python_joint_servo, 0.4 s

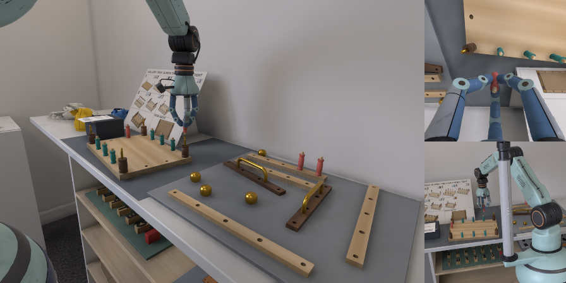R joints -24 38 80 -4 55 -34, 524 240 108, 1 0 -100, 49 87 0, 9, tips 0 -13 146, 10 6 146, -11 7 146. Torso joints 280. Base. Camera 33 -362 284, 69 66 -30, 70 -71 3
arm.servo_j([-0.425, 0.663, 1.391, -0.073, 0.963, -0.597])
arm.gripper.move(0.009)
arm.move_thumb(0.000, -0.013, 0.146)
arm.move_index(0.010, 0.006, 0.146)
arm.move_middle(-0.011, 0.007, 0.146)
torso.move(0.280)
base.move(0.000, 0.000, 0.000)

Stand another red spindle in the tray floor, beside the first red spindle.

arm.servo_j([-0.599, 0.653, 1.408, -0.095, 0.972, -0.469])
arm.gripper.move(0.000)
arm.move_thumb(0.000, -0.005, 0.142)
arm.move_index(-0.001, -0.001, 0.140)
arm.move_middle(-0.001, 0.000, 0.140)
